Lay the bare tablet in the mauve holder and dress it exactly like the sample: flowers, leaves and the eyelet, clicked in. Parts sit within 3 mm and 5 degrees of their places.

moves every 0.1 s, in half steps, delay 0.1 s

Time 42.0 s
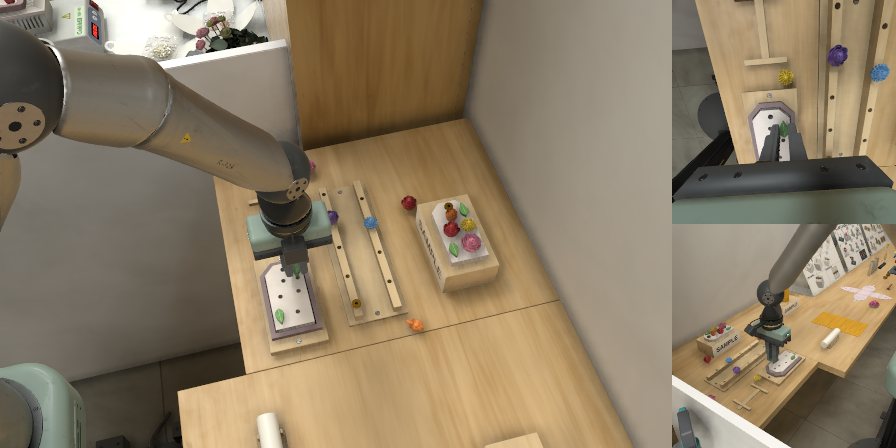C555 R479709377500600500597500525011e435580341

R500502500
R500504500
R500504500
R500506500
R500508500
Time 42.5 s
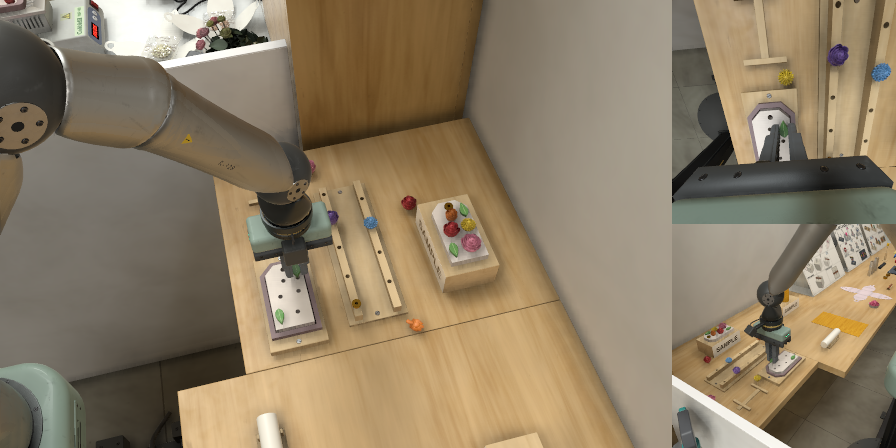C555 R479710377500600500597500525011e436581341

R500510500
R500510500
R500510500
R500508500
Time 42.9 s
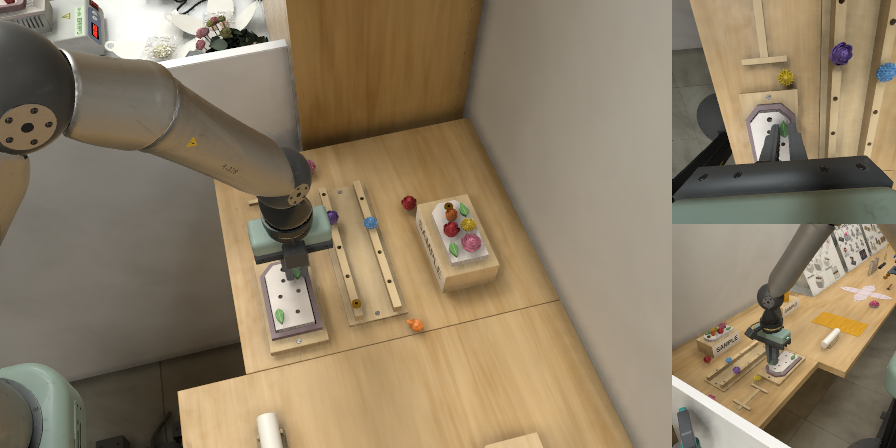C555 R479712377500600500597500525011e437582342

hold
hold
hold
R500500500497498500515
R500500500497498500506
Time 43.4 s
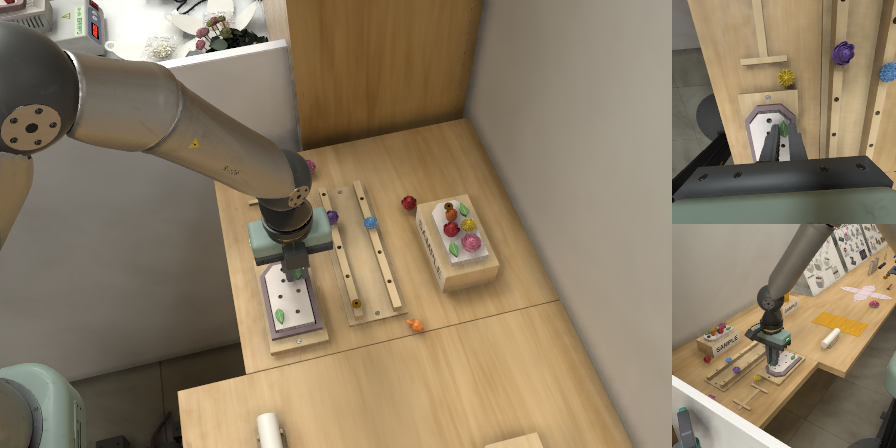C555 R479713377500600500597500525011e437582342

R500502500500500500500
hold
R500500500
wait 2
R500488500
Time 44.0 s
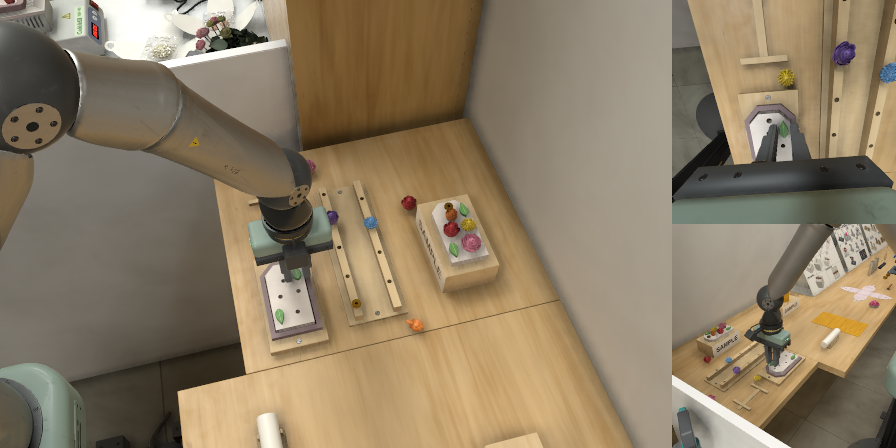C555 R479713377500600499597500525017e437583342

R503476497500500500505
R513468491500498500500
R531464483500496500500
R553474469500490500500
